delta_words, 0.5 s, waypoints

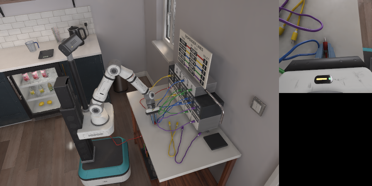R 55 1199 1109, 16 85 -51, -96 0 -29, 15. Base. Camera 1997, -4 63 78, 100 6 0

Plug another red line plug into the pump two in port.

R left 101 up 105 away 89 tipaway 1 ccw 10 close 14 B500500500
